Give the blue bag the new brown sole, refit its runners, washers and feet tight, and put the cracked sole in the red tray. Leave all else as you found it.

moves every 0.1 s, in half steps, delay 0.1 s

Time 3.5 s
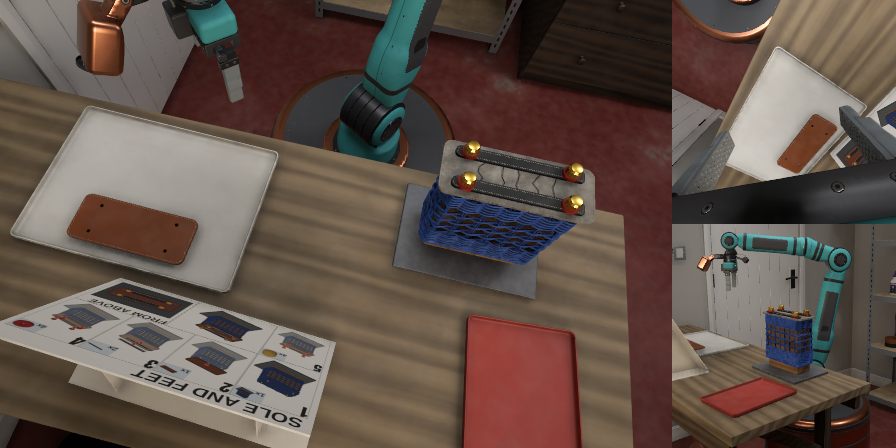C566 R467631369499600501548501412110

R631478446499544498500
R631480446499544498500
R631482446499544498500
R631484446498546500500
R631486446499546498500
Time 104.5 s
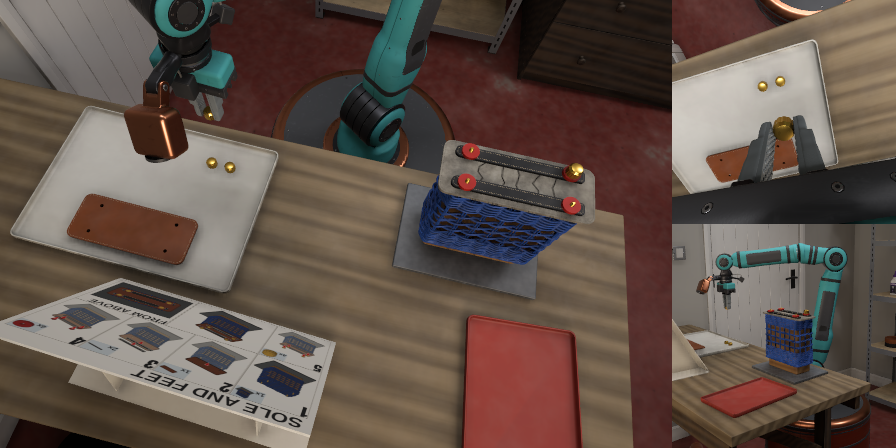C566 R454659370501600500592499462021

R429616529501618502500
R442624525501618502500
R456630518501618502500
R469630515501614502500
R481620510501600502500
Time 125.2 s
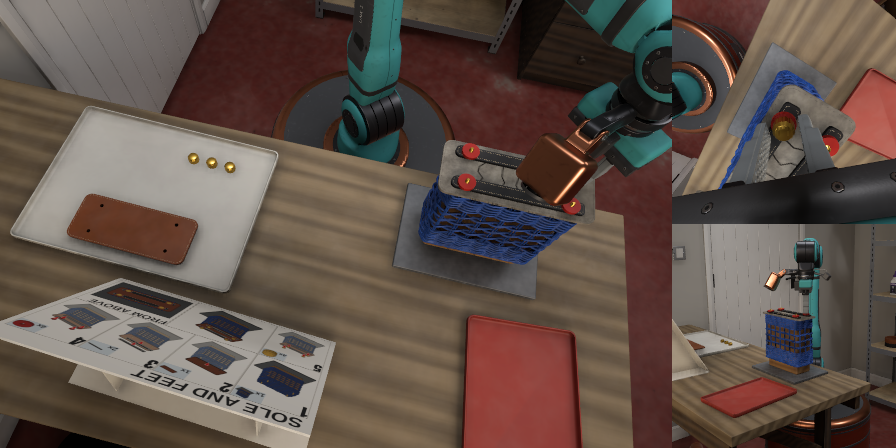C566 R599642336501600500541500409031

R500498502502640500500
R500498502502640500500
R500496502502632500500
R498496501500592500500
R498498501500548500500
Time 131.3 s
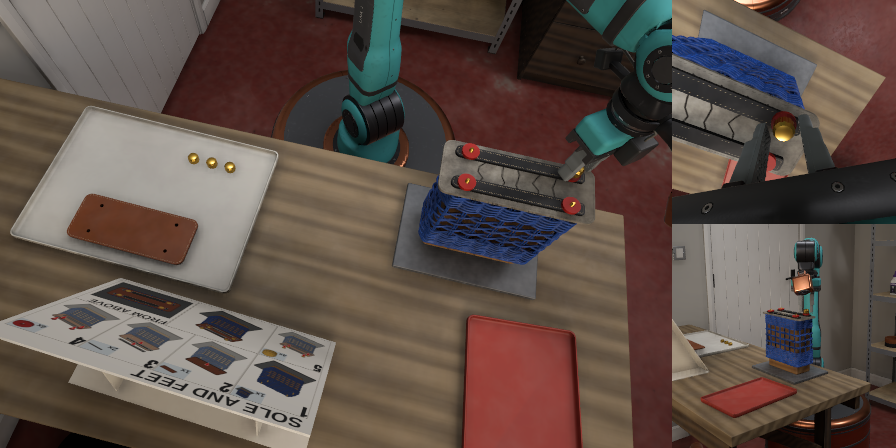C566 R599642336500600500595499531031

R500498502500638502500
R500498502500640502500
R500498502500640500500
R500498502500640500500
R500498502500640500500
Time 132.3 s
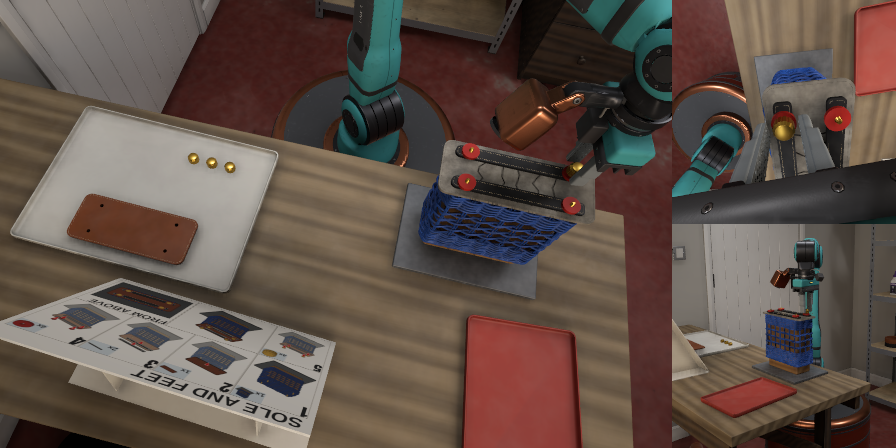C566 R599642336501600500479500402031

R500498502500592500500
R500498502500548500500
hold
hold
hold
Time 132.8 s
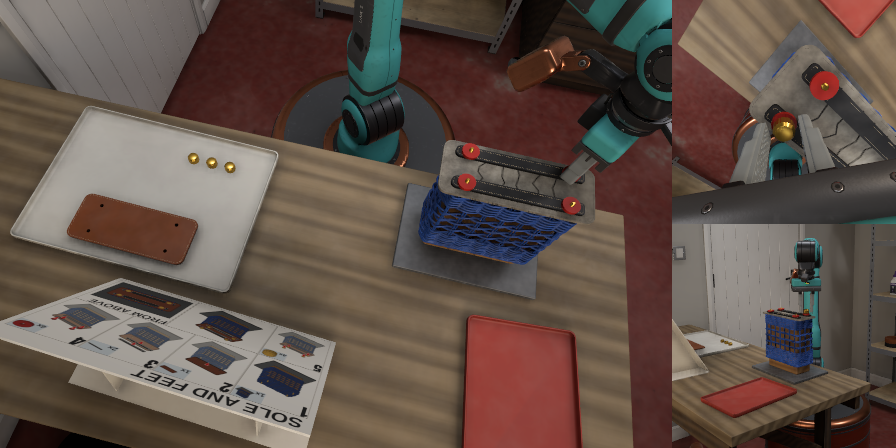C566 R599642335500600500426500433031

hold
R497496503500454500469
R497496503500406500500
R498496501500372500500
R498496501500362500500
R498496501500360500500
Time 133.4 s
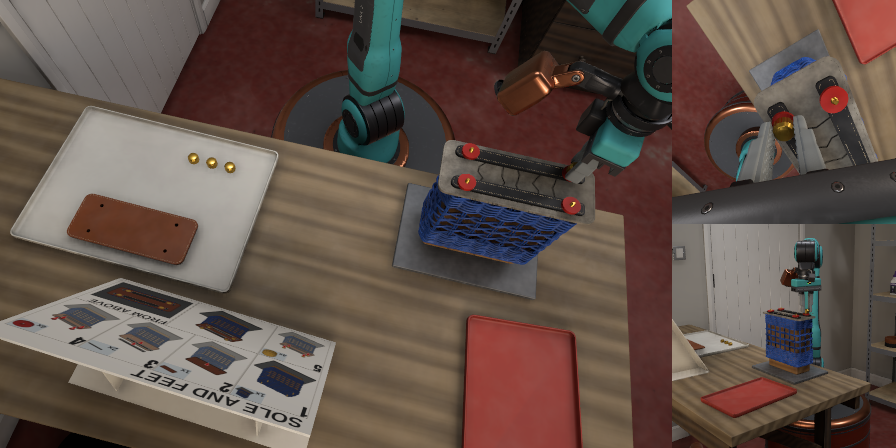C566 R599642336500600500460500408021

R498496501500360500500
R498496501500360500500
R498496501500360500500
R498496501498360500500
R498496501498360500500
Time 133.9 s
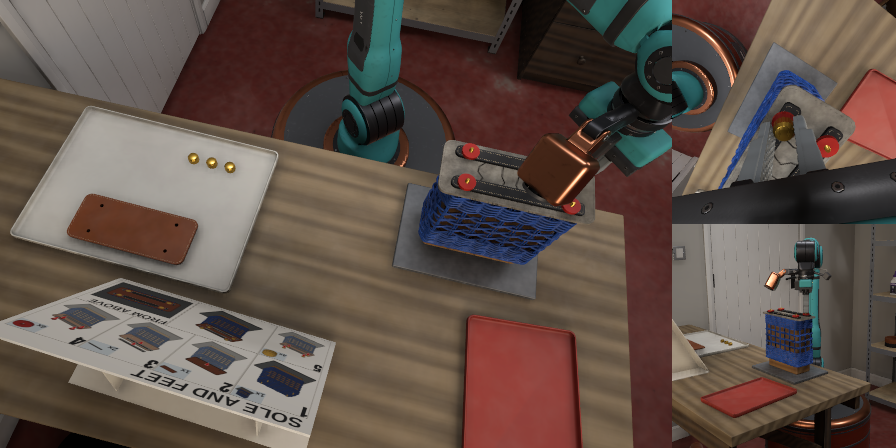C566 R599642336500600501560501420021

R498496501498360500500
R498496501498360500500
R500494502498360500500
R500494502500360498500
R500494502500360498500
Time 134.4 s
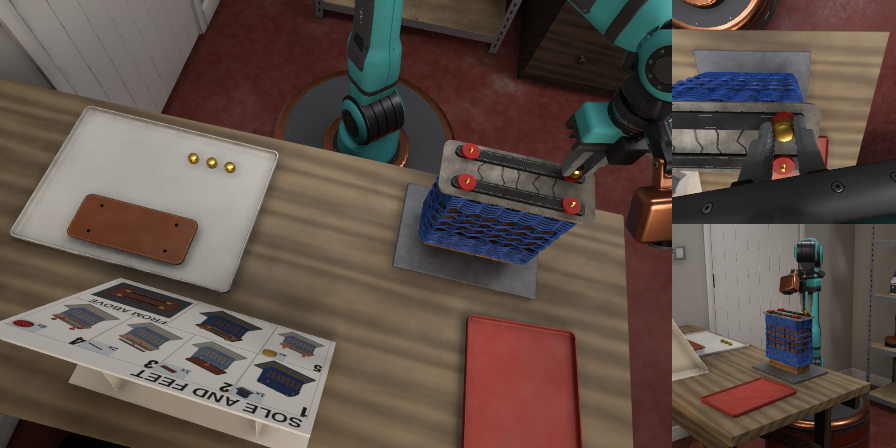C566 R599642336499600500599501512021

R500494502500360498500
R500494502500360498500
R500494502500360498500
R500494502500360498500
R500494502500360498500
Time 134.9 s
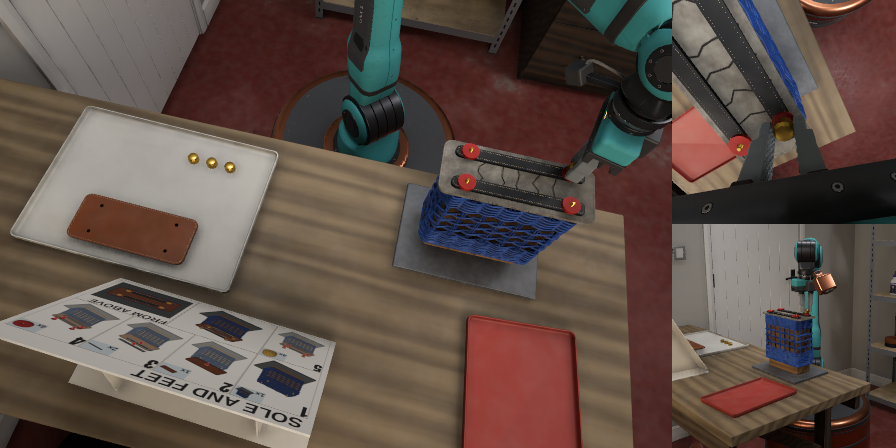C566 R599642336500600500540500592021

R500494502500360500500
R500494502500360500500
R500494502502362500500
R500492502502362500500
R500492502500360500500
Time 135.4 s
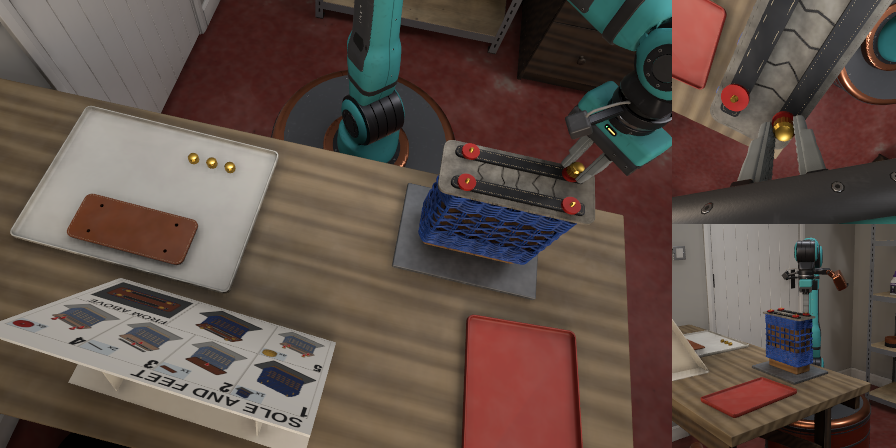C566 R599642336500600500440500580021

R500492502500360500500
R500492502500360500500
R500492502500368500500
R500494502500406502500
hold
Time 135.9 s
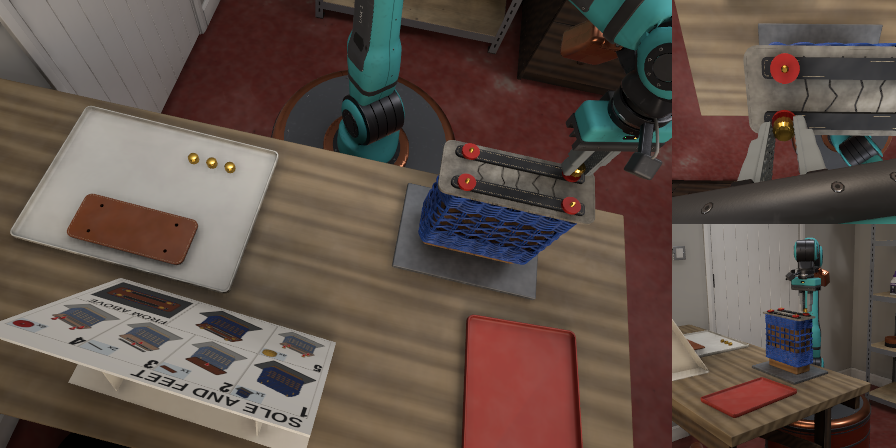C566 R599641336501600500401501490021

R500498502500484502500
hold
hold
hold
R491476504500516500500
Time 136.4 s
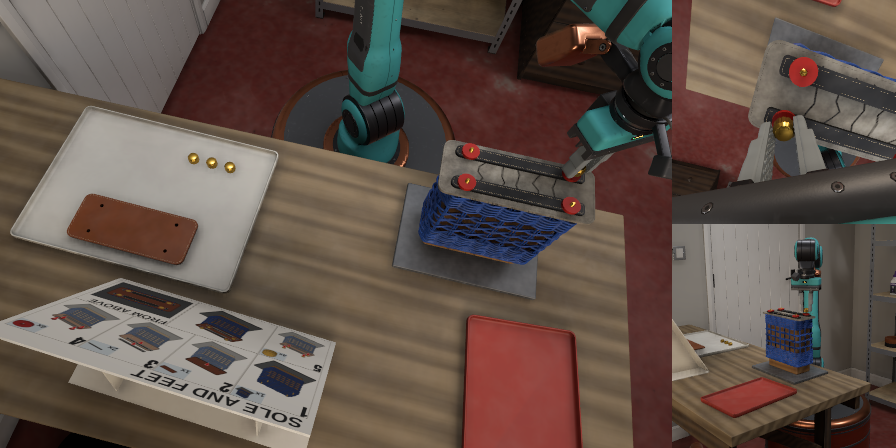C566 R599641335500600500405500469021

R477454509500534500500
R444450517500564500500
R409464526500588500500
R383482532500608500500
R369492537500616500500
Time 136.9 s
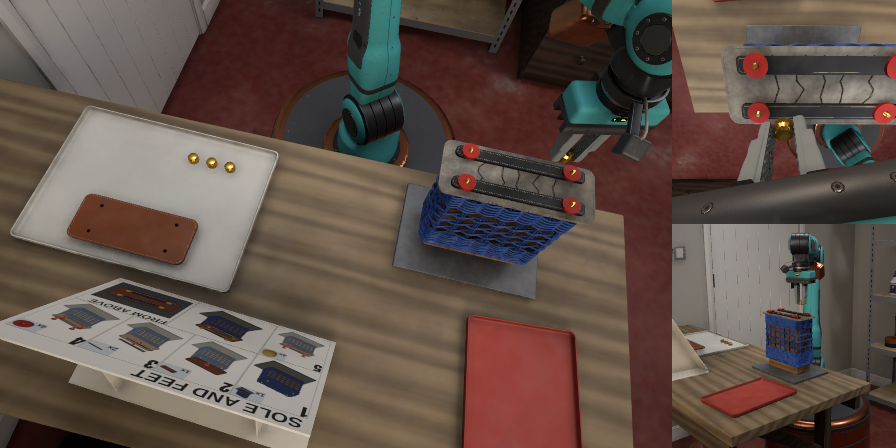C566 R591634337500600500400500500021

R367498537500618500500
R367504537500618502500
R367506537500618502500
R367508539500618502500
R367510539500620502500
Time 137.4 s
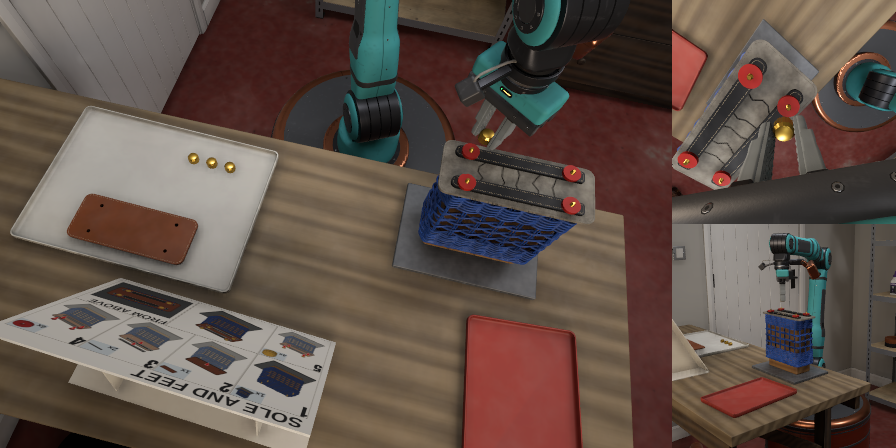C566 R561634345501600500443500582021

R367512539500620502500
R367516537500620502500
R367520537500618502500
R369524537501618504500
R369530537501618504500
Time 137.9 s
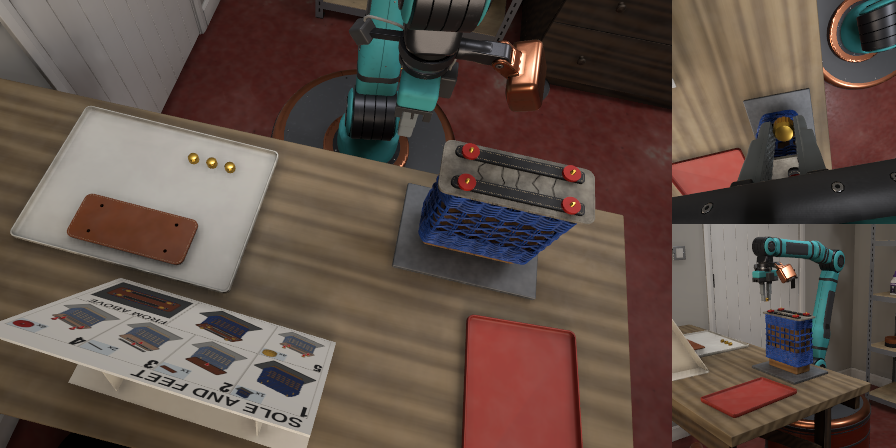C566 R532638352502600500528499596021

R369534535501618504500
R371540536501618502500
R374544534501618502500
R376552535501618502500
R378560533501618504500
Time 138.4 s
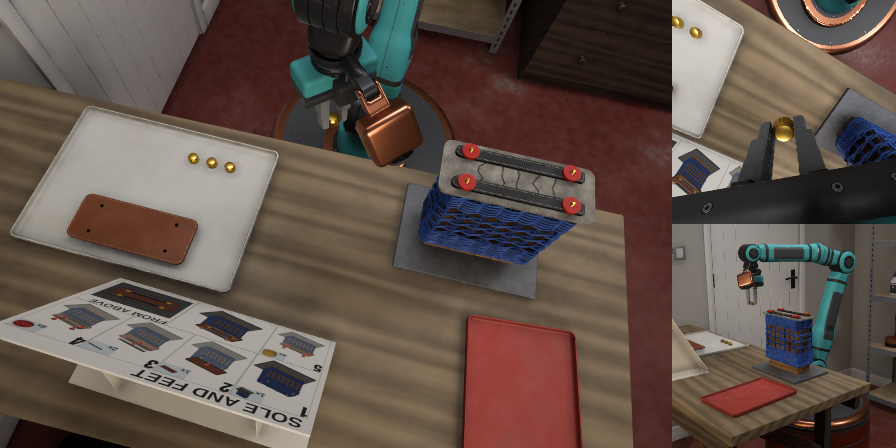C566 R505646359502600500592498539021

R383568532501618504500
R389576530501618504500
R396584527501618504500
R405596525501618502500
R416606524501618502500
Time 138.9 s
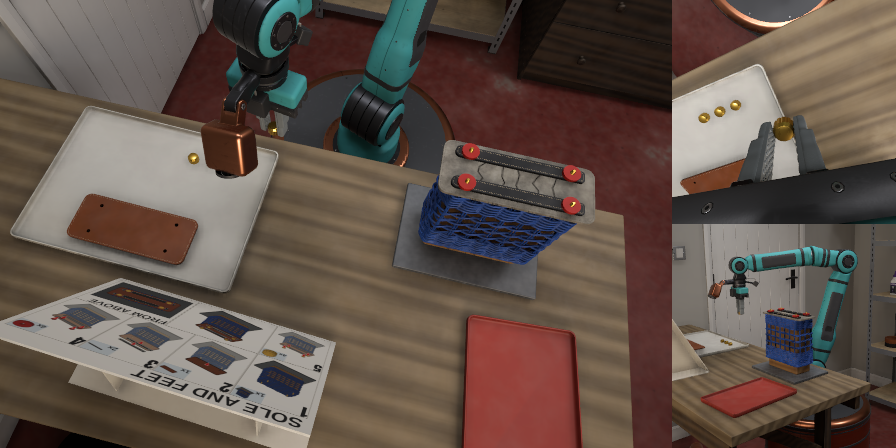C566 R481662365501600500588499453021

R429614521501618502500
R440622518501618502500
R455626513501618502500
R468626511501614502500
R482614508501598502500
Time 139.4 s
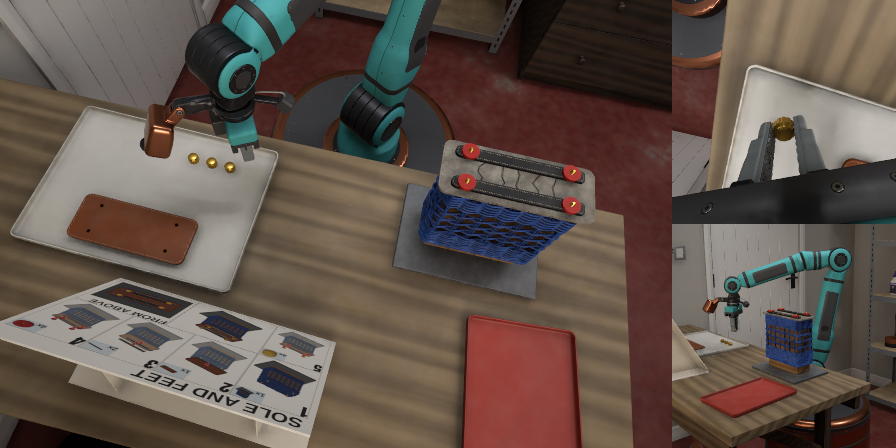C566 R467687369501600500519499402021

R490596506501576502500
R495568503501546502500
R498542500500522502500
R500520500
R502508500500502500500
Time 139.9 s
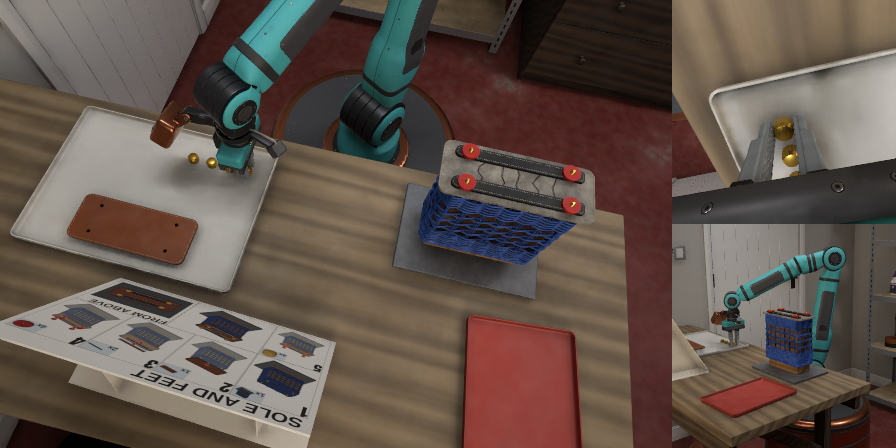C566 R465704369500600500475500403021

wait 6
R502498500
hold
hold
R501498502500500500518
hold
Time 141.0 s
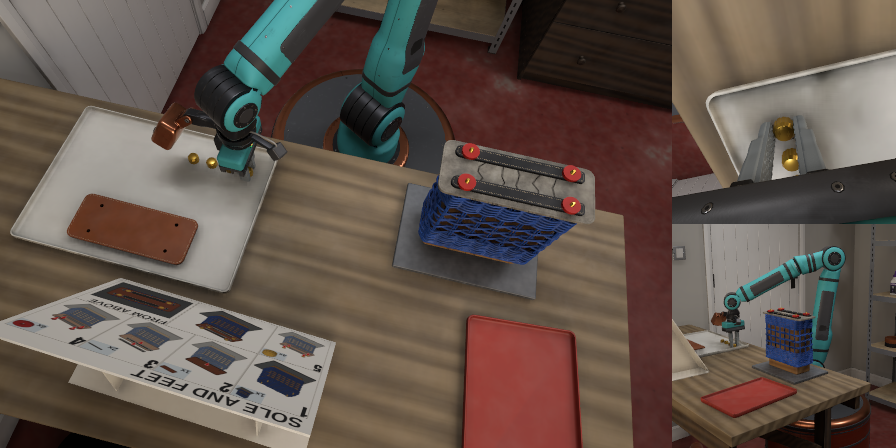C566 R466705369500600500475500403021

hold
hold
R502480500
R504450501
R509414498
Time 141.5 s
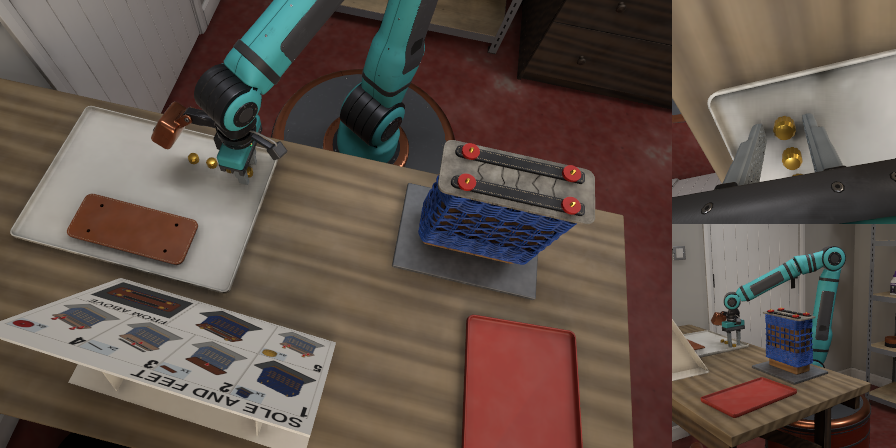C566 R466704369500600500475500403039

R517384498
R530370495
R544368490
R559372486
R575380482
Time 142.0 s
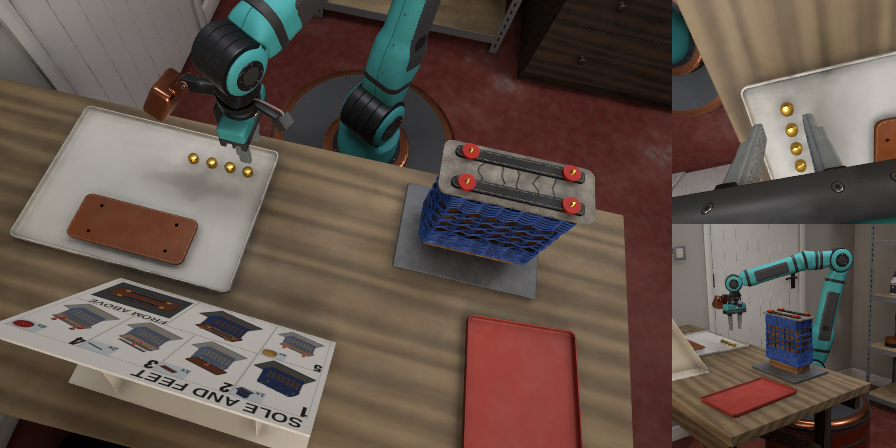C566 R471679368499600500475500403039

R588388479
R599398477499498498500
R608410474
R615420471
R621430469
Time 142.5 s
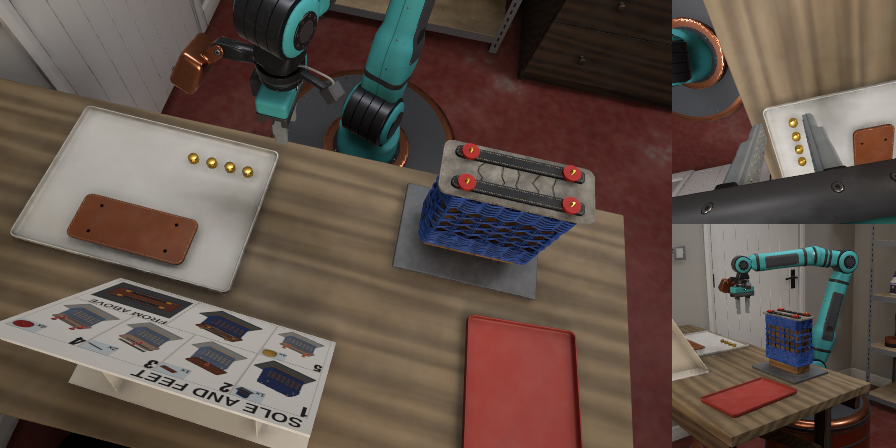C566 R488659363499600500475500403039

R626438468
R630448469
R634454468
R636460466500498498500
R636466466
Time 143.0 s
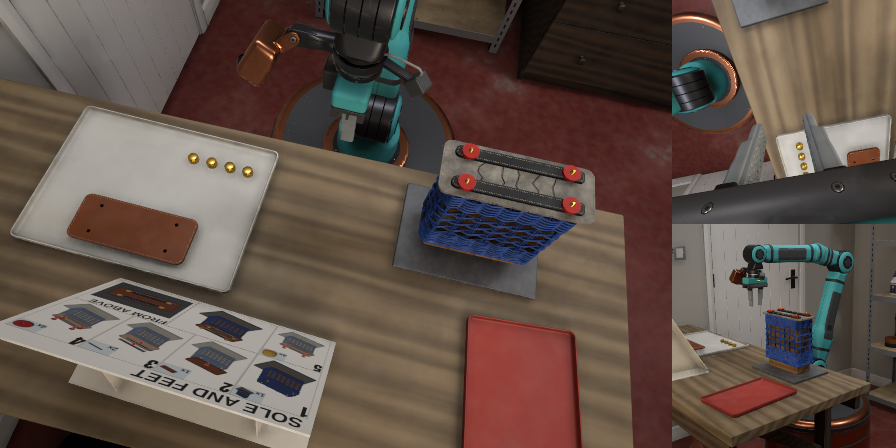C566 R518645356499600500475500403039

R637472464
R639478465
R641480463
R641484465
R641486465
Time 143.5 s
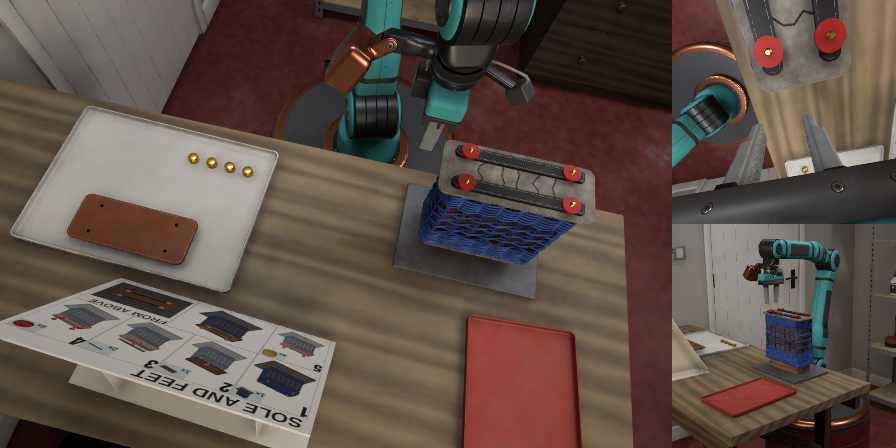C566 R544640349499600500476500403039

R641490465
R641492463
R641494463
R641496465
R638498467
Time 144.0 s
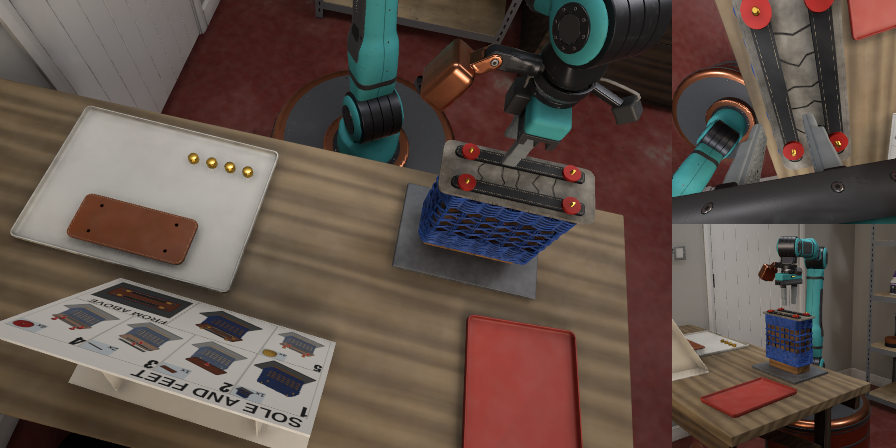C566 R576637341499600500476500403039

R623504471
R601512476
R568514484499498498500
R537510493
hold
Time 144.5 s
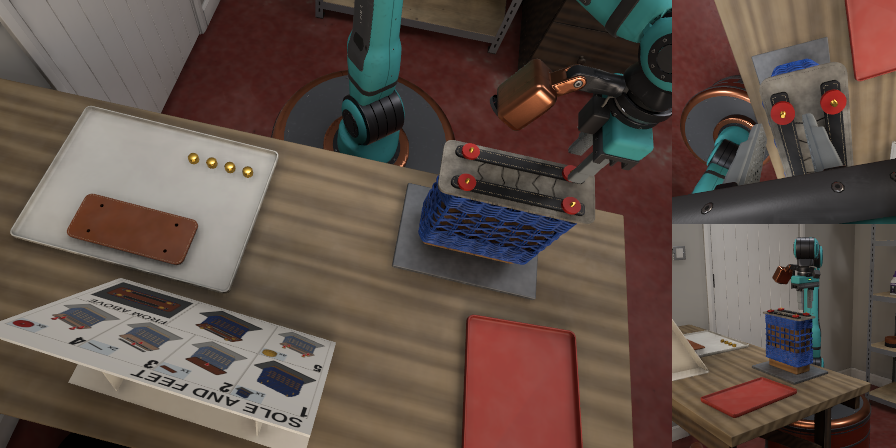C566 R597639336499600500476500403039

R502500500500500498500
hold
hold
R500498502
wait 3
R497498503
hold
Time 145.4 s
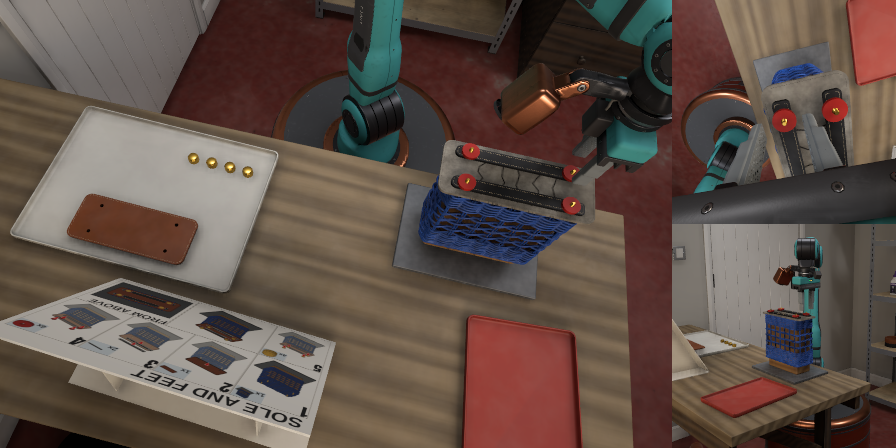C566 R599639336500600500477500403039

hold
hold
hold
R500508502
R500518502
R500524502
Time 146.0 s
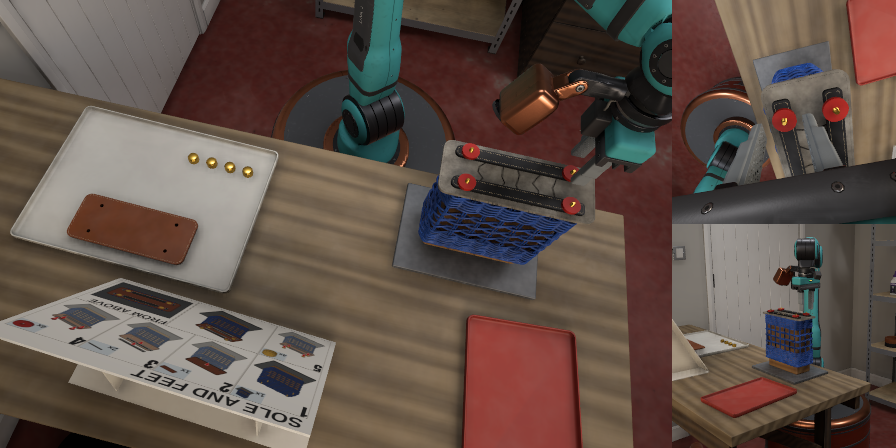C566 R599640336500600500477500403039

R500522502
hold
hold
hold
hold
R498498501500500500461
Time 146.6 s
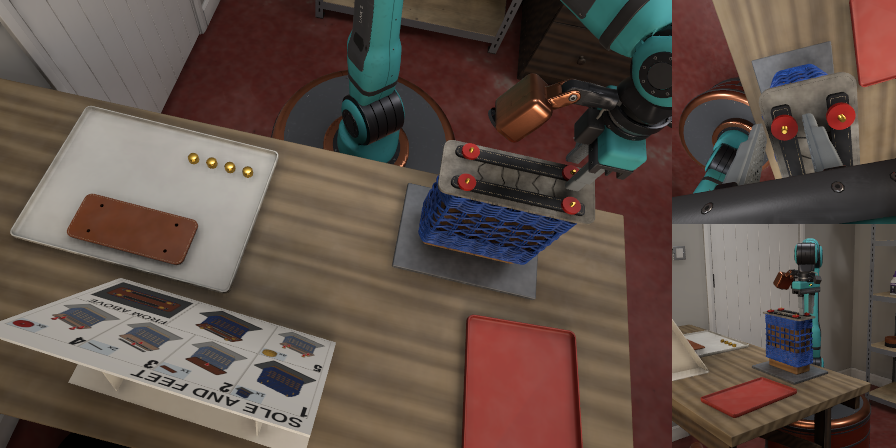C566 R599644336500600500477500403039

hold
hold
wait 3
R500480502
R495462503
R476446506
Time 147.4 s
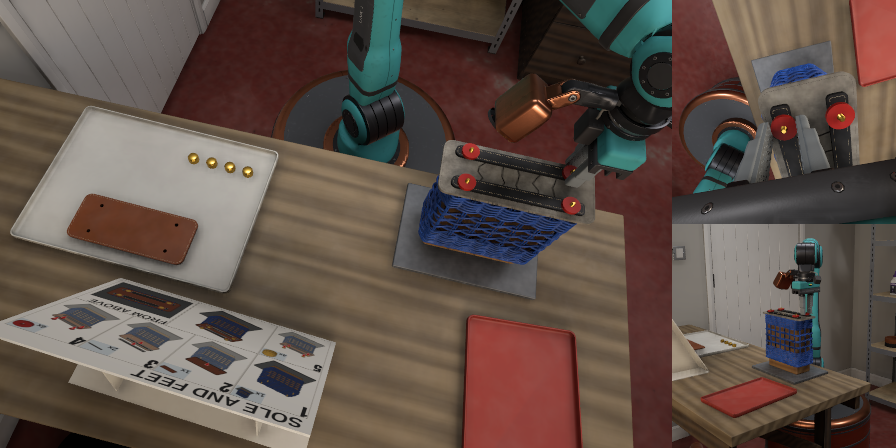C566 R599643336500600500477500403026

R448444512
R411458517
R381476522
R364492523
R357500526
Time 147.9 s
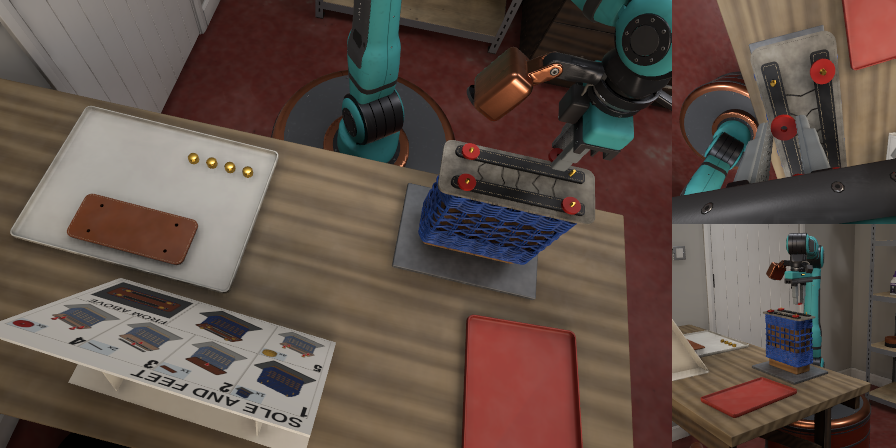C566 R586634337501600500477501403026

R357504526
R355506525
R356510523
R358512524499502504500
R358516524
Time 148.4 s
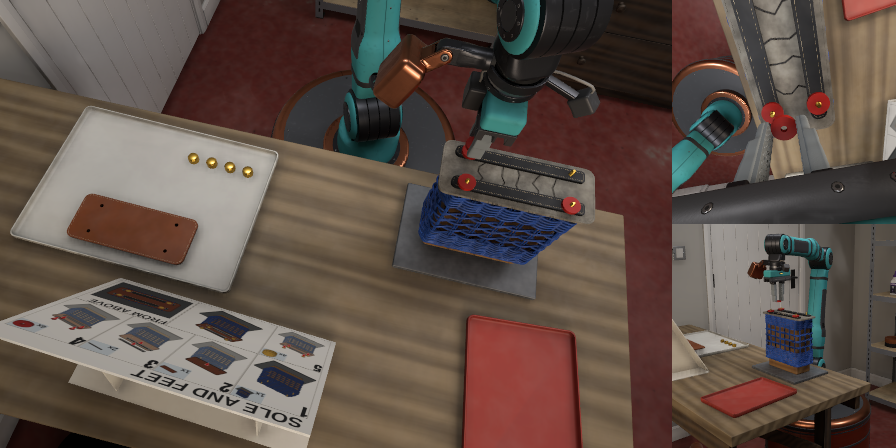C566 R556635342501600500477501403026

R357518526
R357522526
R360526524
R360532524
R362536525
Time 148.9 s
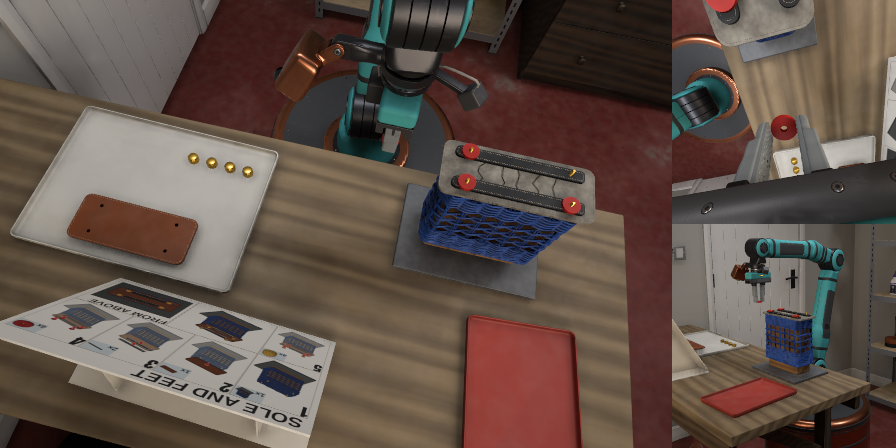C566 R526639346501600500476500403026

R364544525500502502500
R366550524
R368558523
R373566522
R379576521
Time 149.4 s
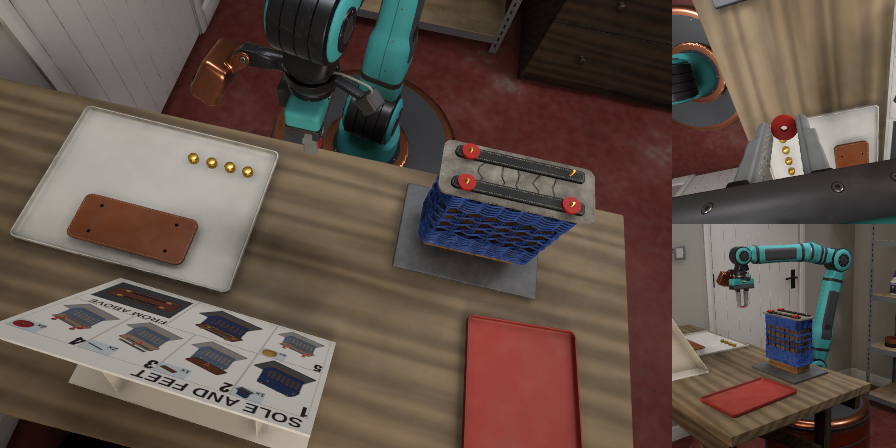C566 R498649350502600500476500403026

R385586521
R394596519
R405606517
R418616516
R430624515
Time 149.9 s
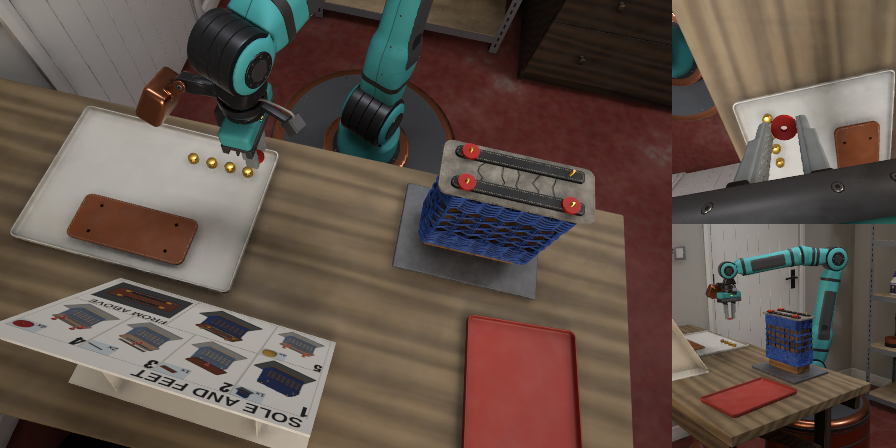C566 R476665354501600500476500403026

R448632512
R463632507
R478622505501502502500
R489604503
R495574503
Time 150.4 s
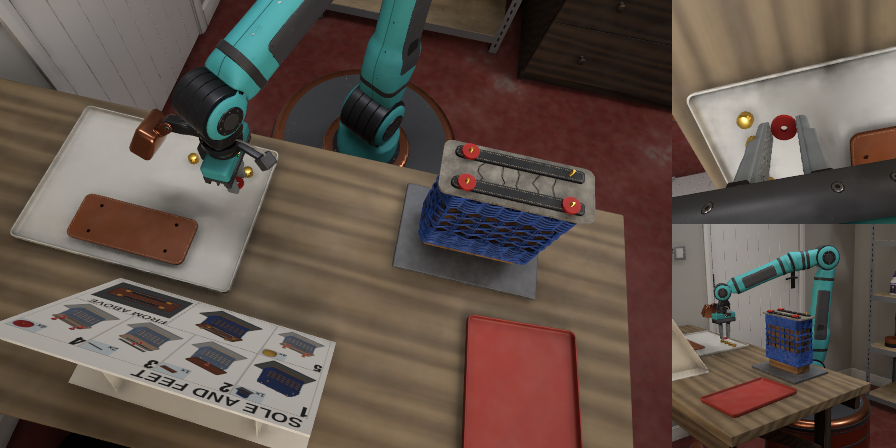C566 R463692355501600500475500403026

R499546504
R501522502
R501508502
hold
hold
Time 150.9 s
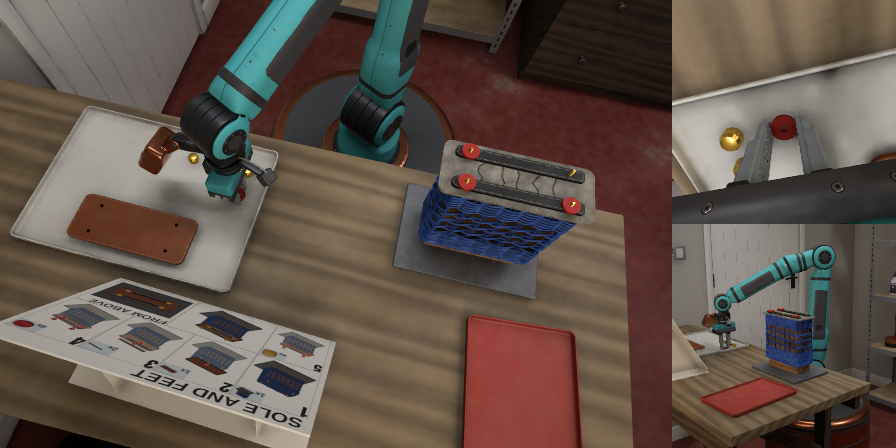C566 R462705356500600500475500403026

hold
R501498502500500500513
hold
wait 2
R502492500
R502466500
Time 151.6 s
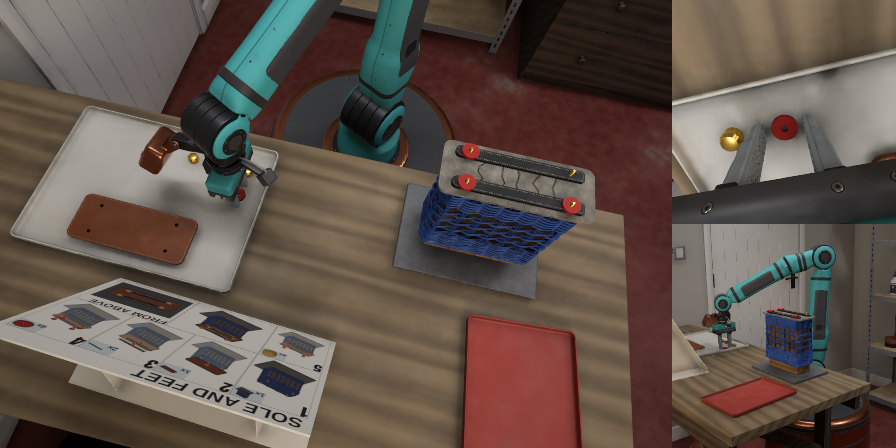C566 R462705356500600500475500403039

R506432500
R513396497
R524376496
R537368493
R550368488
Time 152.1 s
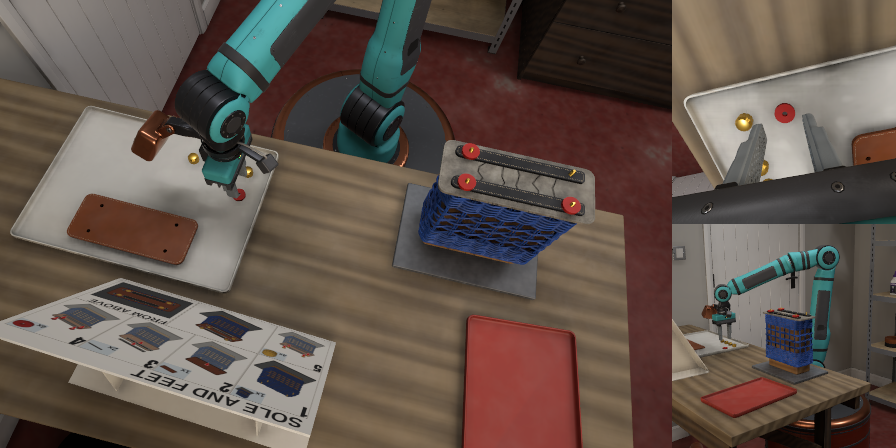C566 R464691355500600500475500403039

R568374484500498500500
R581382481
R594394478
R603404475
R612414473
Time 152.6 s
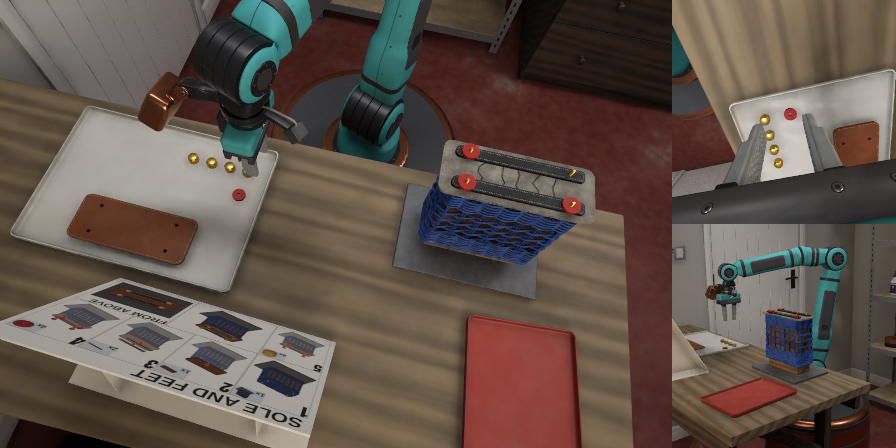C566 R478665352499600500475500403039

R619424470
R625434470
R628442466
R631452465
R634458466
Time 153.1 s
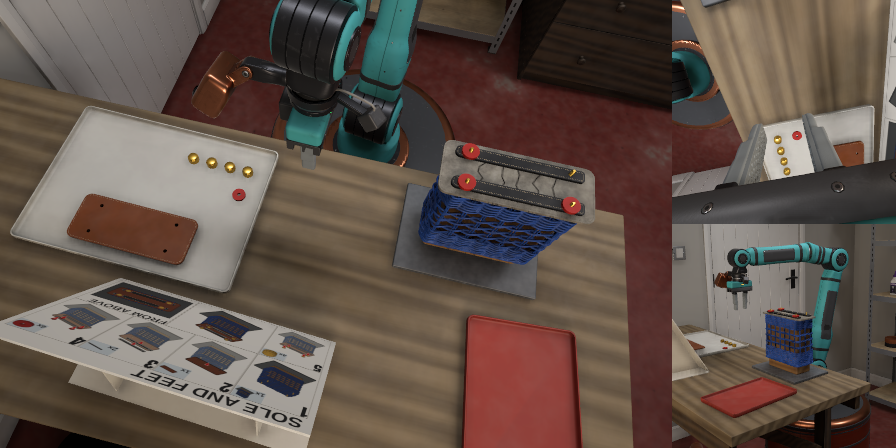C566 R500650346499600500475500403039

R636464466
R638468467499498498500
R639474465
R639478465
R639482463
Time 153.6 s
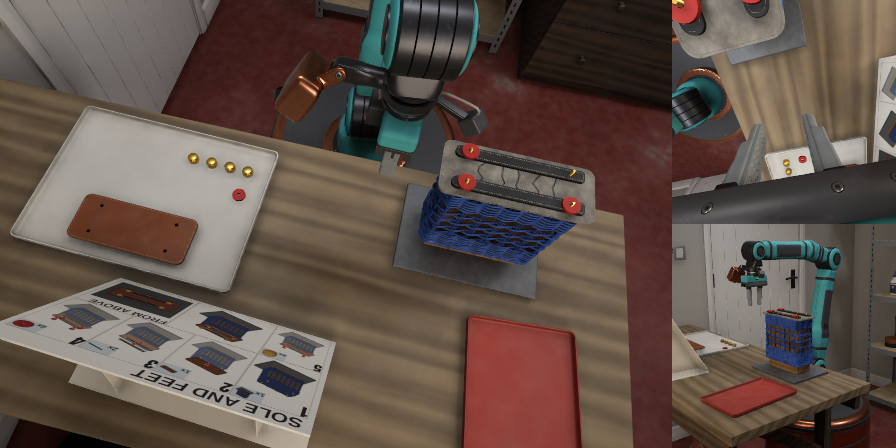C566 R529642339499600500476500403039

R641486463
R641488463
R641492465
R641492465
R641496465501498496500
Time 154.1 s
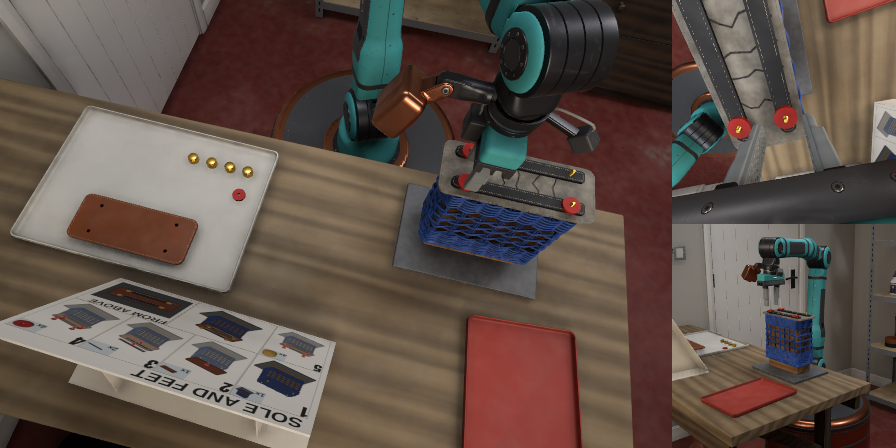C566 R561638331499600500476500403039

R639498465
R633502465
R613508471
R586512478
R550512488
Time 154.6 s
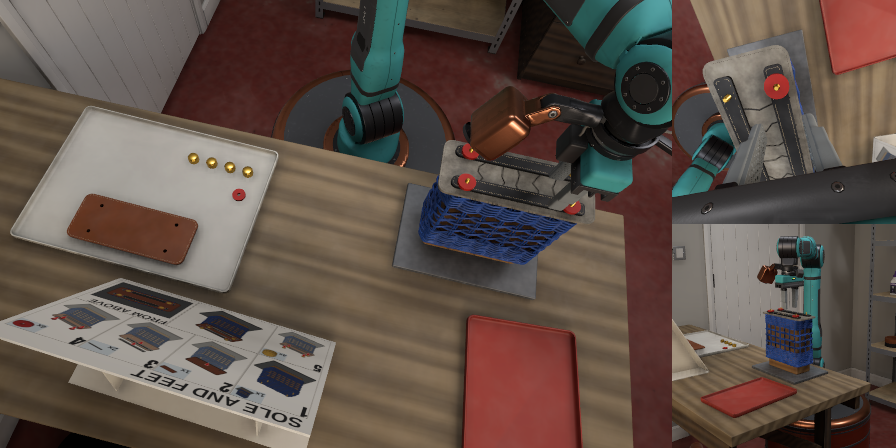C566 R589638324499600500477500403039

hold
hold
hold
hold
R500508502
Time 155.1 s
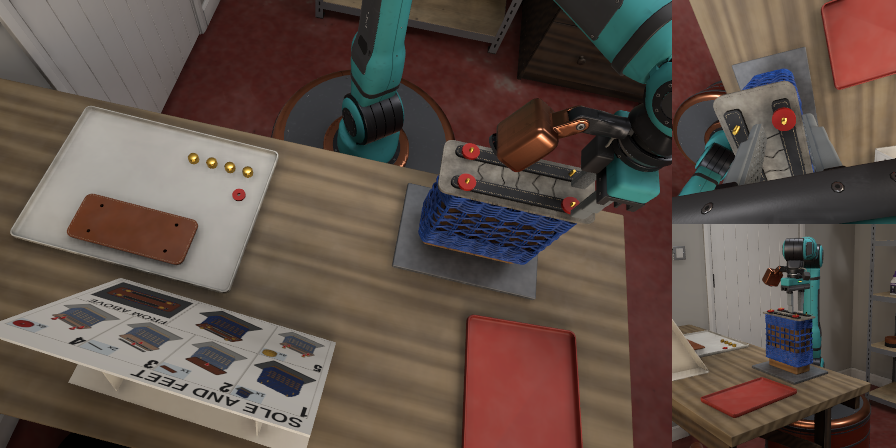C566 R596639322500600500477500403039

R500518502
R500524502
R500522502
R499514504
hold
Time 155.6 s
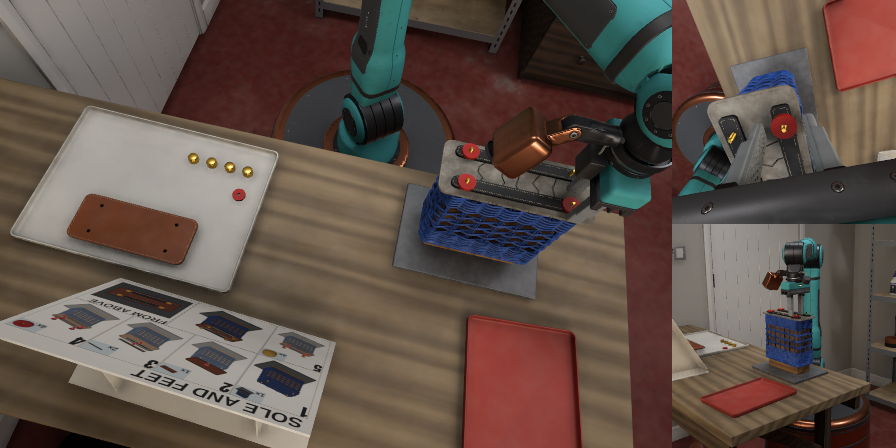C566 R596643322500600500477501403039

hold
hold
R500498502500500500461
hold
hold
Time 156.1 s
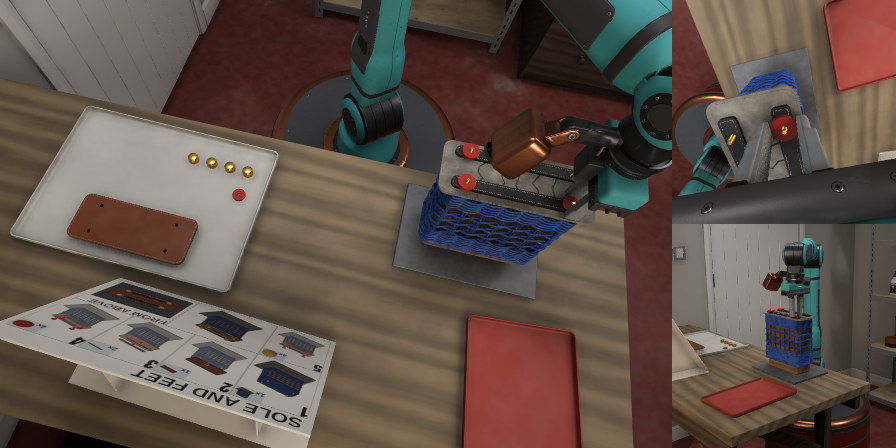C566 R596644322500600500477501403026

R498498501
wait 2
R500480502
R495462503
R475444508
R449444516
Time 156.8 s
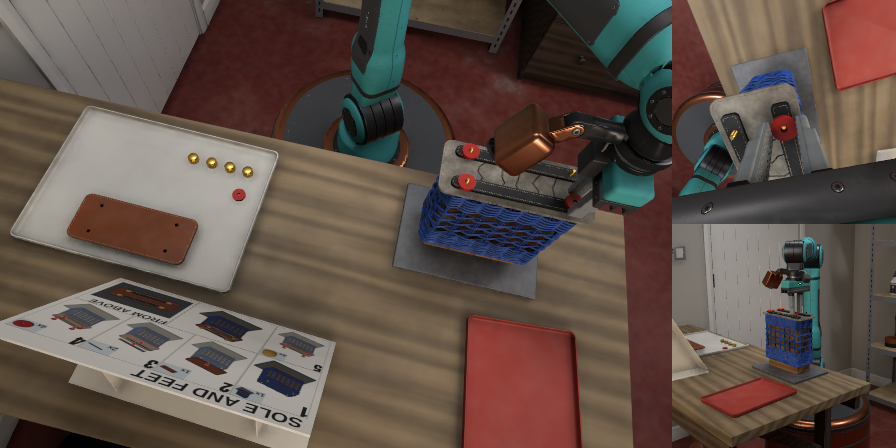C566 R596640322500600500477500403026

R413458526
R386478533
R369492537
R365498538
R363502538
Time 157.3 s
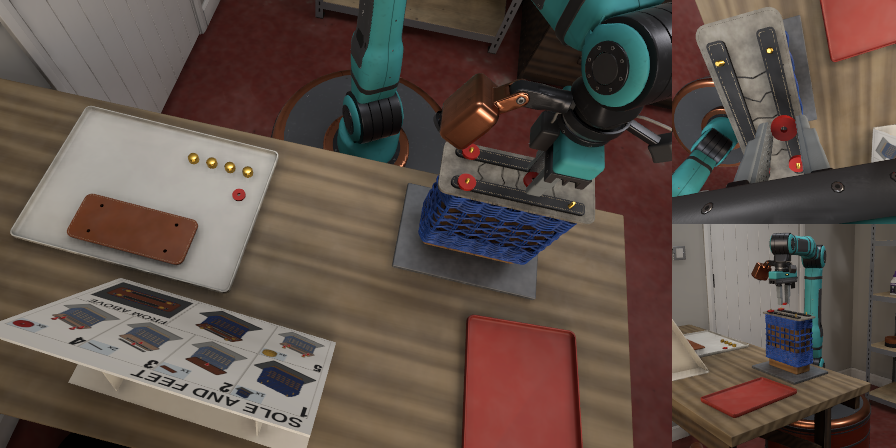C566 R575634327501600501477501403026

R363504538
R362506539
R362508539499502504500
R362512539
R363514538
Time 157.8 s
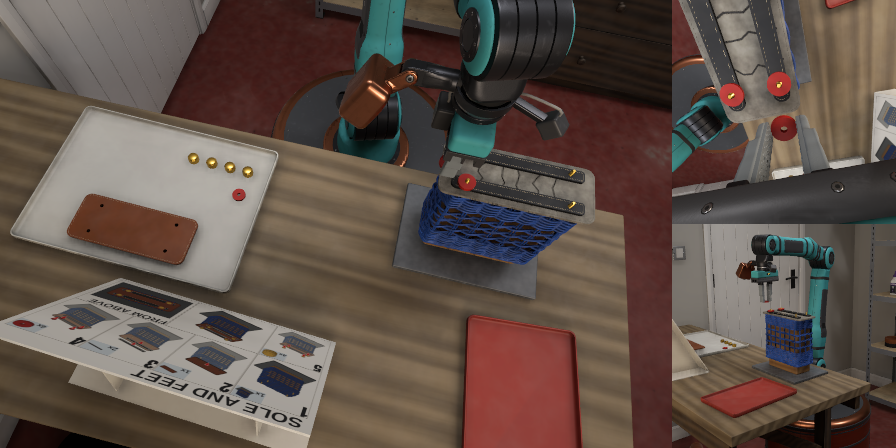C566 R549635334501600500477501403026

R363518538
R365522538
R365526538
R365528538
R365534538
